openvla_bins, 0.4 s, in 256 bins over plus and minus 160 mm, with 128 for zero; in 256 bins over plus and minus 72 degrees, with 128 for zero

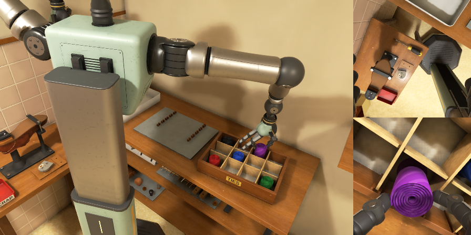R 415 139 1280, -3 81 58, -99 4 -11, 47, tips 0 -33 144, 23 104 128, 0 31 146, -23 104 128. L -526 -362 1239, -4 81 58, 97 16 -16, 126, tips 0 76 145, 23 -74 147, 0 -74 147, -23 -74 147. Base. Camera 951, 4 -81 -58

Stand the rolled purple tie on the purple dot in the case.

127 149 143 128 128 128 64 128 128 128 128 128 128 128 128 128 128 128 128 128 128 128 128 128 128 255 128 128 128 128 128 128 128 128 128 128 128 128 128 128 128
